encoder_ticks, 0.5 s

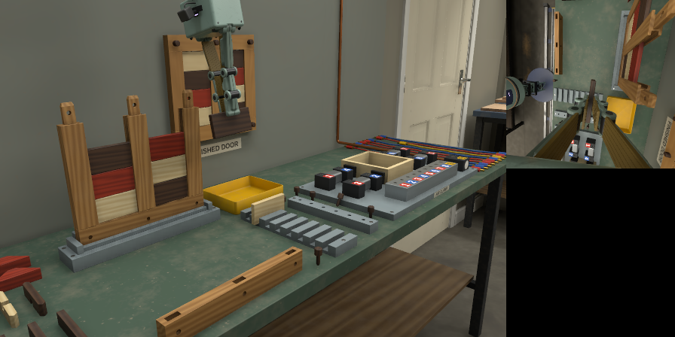R joints -13 39 80 -1 71 106, 828 188 285, -16 -5 -99, 99 -5 -16, 11. Torso joints 135. Base. Camera 87 803 412, 71 -65 -28, -69 -73 -3
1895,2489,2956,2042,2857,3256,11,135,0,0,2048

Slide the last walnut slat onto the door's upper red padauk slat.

1858,2500,2808,2048,2927,3273,0,135,0,0,2048
